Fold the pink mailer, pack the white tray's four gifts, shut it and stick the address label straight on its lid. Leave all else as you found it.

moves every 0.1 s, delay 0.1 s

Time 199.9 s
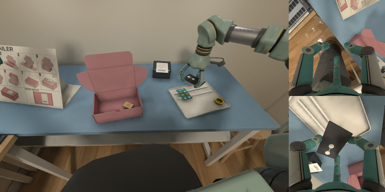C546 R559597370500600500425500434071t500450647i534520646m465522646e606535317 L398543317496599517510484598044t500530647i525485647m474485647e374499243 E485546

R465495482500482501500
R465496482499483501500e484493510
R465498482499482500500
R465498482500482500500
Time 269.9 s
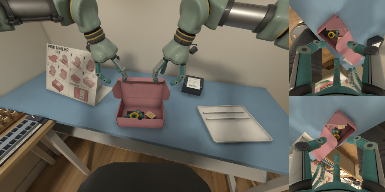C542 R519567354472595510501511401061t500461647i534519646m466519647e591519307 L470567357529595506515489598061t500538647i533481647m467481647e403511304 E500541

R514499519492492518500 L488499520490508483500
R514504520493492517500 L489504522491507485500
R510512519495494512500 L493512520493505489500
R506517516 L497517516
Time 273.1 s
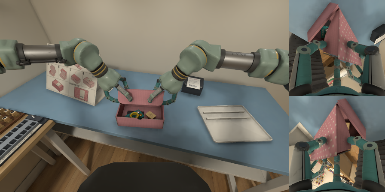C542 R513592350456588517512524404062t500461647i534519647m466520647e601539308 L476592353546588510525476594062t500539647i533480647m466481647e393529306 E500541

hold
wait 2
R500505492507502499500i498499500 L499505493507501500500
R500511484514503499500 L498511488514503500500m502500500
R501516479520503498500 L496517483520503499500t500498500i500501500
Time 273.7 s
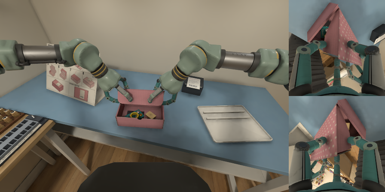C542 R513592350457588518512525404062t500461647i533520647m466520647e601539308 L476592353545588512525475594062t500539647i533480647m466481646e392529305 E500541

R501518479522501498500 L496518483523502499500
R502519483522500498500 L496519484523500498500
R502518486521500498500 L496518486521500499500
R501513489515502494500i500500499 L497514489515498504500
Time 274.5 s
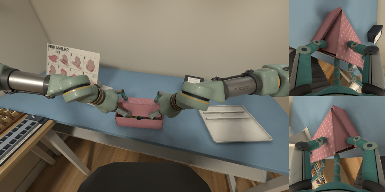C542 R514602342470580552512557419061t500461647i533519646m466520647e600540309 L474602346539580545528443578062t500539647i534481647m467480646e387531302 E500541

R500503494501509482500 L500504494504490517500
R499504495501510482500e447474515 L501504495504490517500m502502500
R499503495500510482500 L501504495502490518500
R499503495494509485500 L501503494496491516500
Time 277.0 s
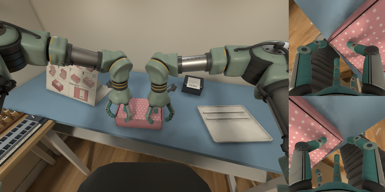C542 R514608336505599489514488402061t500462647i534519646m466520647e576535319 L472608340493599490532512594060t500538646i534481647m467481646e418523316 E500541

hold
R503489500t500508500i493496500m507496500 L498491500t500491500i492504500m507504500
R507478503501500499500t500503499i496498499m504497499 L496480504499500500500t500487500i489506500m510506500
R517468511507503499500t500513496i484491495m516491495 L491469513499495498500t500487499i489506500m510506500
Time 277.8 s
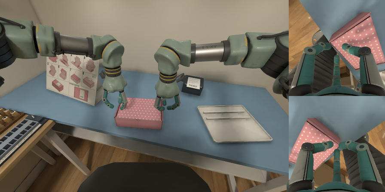C542 R524597343507600504507504400023t500477644i516509642m484509642e582528315 L468597348500599488520512597034t500524647i522488647m478487646e414520314 E500541

R545497530528513498500 L478491538499474487500t500498499i498501499m502501499
R545497529529513498500m497502501 L478492538499474487500t500496499i495503498m505503499
R544497529529513498500 L478492538499474487500t500504502i504498502m497498502
R544497529529513497500 L479492537499474487500
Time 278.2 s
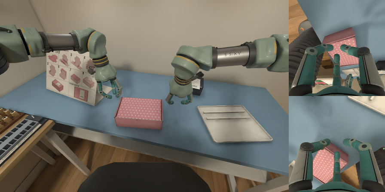C542 R539596354512593534493535407039t500472647i524514647m476514647e594526308 L461594361519598489492513599021t500519645i516491645m483490645e407525312 E500541

R544498530529513497500 L479492537499474486500
R544499531529512498500 L479492537499473486500
R544502532528512498500 L479493535499475487500
R541510536524510498500e510518499 L486495524499482491500
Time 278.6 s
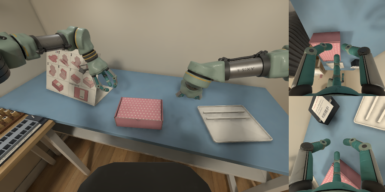C542 R554596365522577560482564425039t500472647i524514647m476514647e603528304 L455592374537593495465518592029t500522647i520489646m481488646e403531313 E500541

R536518539519508498500e497509505 L493497512
R528524538512505499500e490506509
R519524532e487507511
R510517520
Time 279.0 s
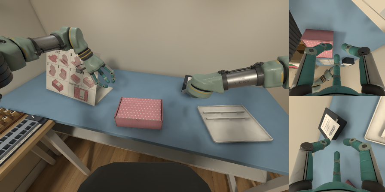C542 R566601378529562572477578442039t500472647i524514647m476514647e604532304 L452591379542591499456521587029t500523647i520489646m480488646e402534313 E500541

R504509509
hold
hold
hold
hold
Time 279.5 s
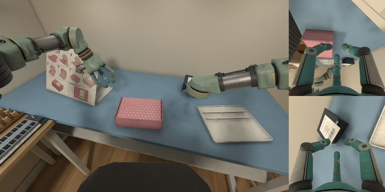C542 R568605382529562573477579443039t500472647i524514647m476514647e603534306 L452591379542591499456521587029t500523647i520489646m480488646e402534313 E500541

hold
R499498499
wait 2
R502506506
R505513512500499500500e496512506
R508518519e496516507
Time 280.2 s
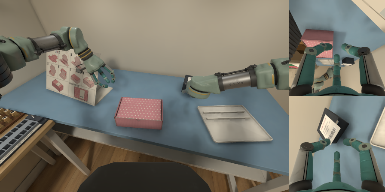C542 R568606383529562573477579443039t500472647i524514647m476514647e602534306 L452591379542591499456521587029t500523647i520489646m480488646e402534313 E500541

R509516521e495516507
R509510522e496515506
R509504521e496511505
R507500518e496507504
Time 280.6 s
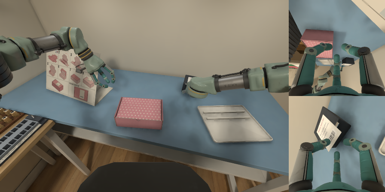C542 R571611390529562573477578442039t500472647i524514647m476514647e601539308 L452591379542591499456521587029t500523647i520489646m480488646e402534313 E500541

R506499514
R503499508
hold
hold
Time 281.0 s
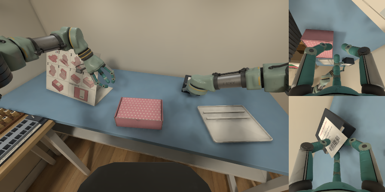C542 R573612395529562573477578442039t500472647i524514647m476514647e600540308 L452591379542591499456521587029t500523647i520489646m480488646e402534313 E500541

hold
Rt500504500i496498500m504498500
Rt500505500i495497500m505497500
Rt500505500i495497500
Rt500505500i495497500m505497500
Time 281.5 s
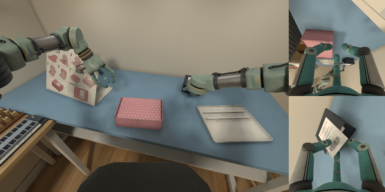C542 R573612395529562573477578442031t500476647i520512647m479512647e600540309 L452591379542591499456521587029t500523647i520489646m480488646e402534313 E500541

Rt500505500i495497500m505497500
Rt500505500i495497500m505497500
Rt500505500i495497500m505497500
Rt500505500i495497500m505497500
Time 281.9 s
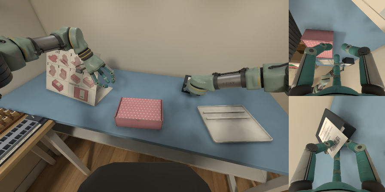C542 R573612395529562573477578442019t500482647i515509647m485509647e600540309 L452591379542591499456521587029t500523647i520489646m480488646e402534313 E500541

Rt500505500i495497500m505497500
Rt500505500i495497500m505497500
Rt500500499i494497500m505497500
Rt500499499i499499499m505497499
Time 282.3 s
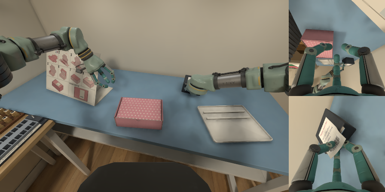C542 R573612395529562573477579442008t500487647i510506648m490506647e600540309 L452591379542591499456521587029t500523647i520489646m480488646e402534313 E500541

Rt500504498i496497497m503498497
Rt500509497i493496495m506496495
Rt500511496i489494493m509495493
Rt500509497i492495495m507496496
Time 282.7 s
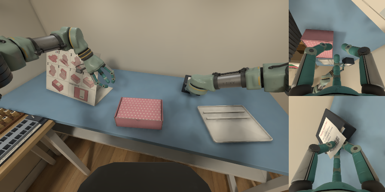C542 R573611395529562573477579443002t500487646i507504646m494504645e600540309 L452591379542591499456521587029t500523647i520489646m480488646e402534313 E500541

Rt500506498i494497497m505497498
R500500498
hold
Rt500507497
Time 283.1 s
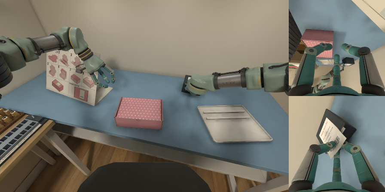C542 R573611395529562573477579443002t500488647i507504646m494503646e600540309 L452591379542591499456521587029t500523647i520489646m480488646e402534313 E500541

Ri493496496m506497496
Rt500508496i492495495m507496496
R500500498500500500500t500509496i491495495m508496495
Rm507496496
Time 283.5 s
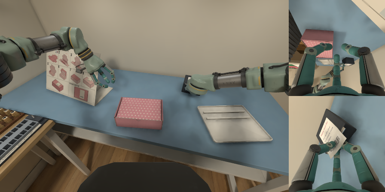C542 R573611395529562573477579443002t500488647i506503646m494503645e601540309 L452591379542591499456521587029t500523647i520489646m480488646e402534313 E500541

Rt500507497i493496496m505497497
Rt500506497i495497497
R500499499
R500494499
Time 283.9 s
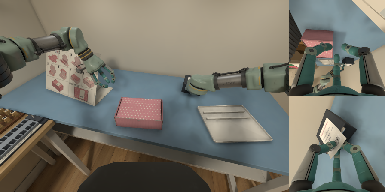C542 R573611395529561574477579443002t500488647i506503646m494503645e601540308 L452591379542591499456521587029t500523647i520489646m480488646e402534313 E500541

R501486500
R501477502
R502470503
R502464504t500506497i493497496m506497496
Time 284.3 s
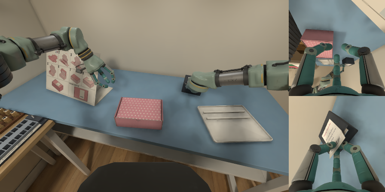C542 R573607396529562573477579443000t500489646i506503646m494503645e601539308 L452591379542591499456521587029t500523647i520489646m480488646e402534313 E500541

R501463503t500507497i492496495m507497496
R501462501t500507497i491495495m508496496e498479495
R500463498t500507496i491495494m509496495
R498463495
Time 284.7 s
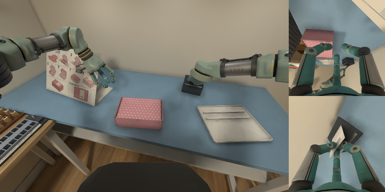C542 R574595397529562573477579443000t500490646i506503645m494503645e601532306 L452591379542591499456521587029t500523647i520489646m480488646e402534313 E500541

R497465492
R497474493t500507497
hold
hold
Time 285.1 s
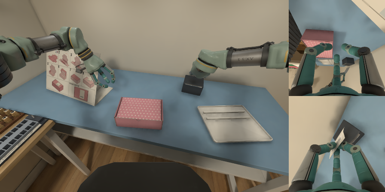C542 R573585395529562573477579443000t500490646i506503645m494503645e602525303 L452591379542591499456521587029t500523647i520489646m480488646e402534313 E500541

hold
hold
B496501498
B484504492
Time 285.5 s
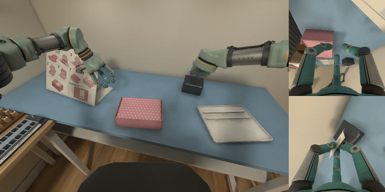C542 R573585395529562573477579443000t500490646i506503645m494503645e602525303 L452591379542591499456521587029t500523647i520489646m480488646e402534313 E500541

B469509485
B455513478
R499493492 B449515476
B451514476
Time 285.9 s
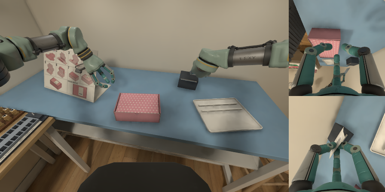C542 R573585394529562573477579443000t500490646i506503645m494503645e602524304 L452591378542591499456521587029t500523647i520489646m480488646e401533313 E500541

B461511481
B477506488
L501504506
hold
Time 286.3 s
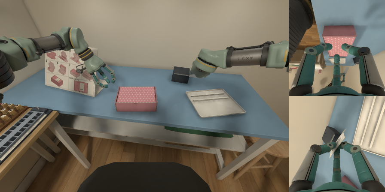C541 R573584397529561574477579443000t500491646i506503645m494503645e602525306 L452590381542591500456521587029t500523647i520489646m480488646e403534316 E500541

hold
hold
hold
hold
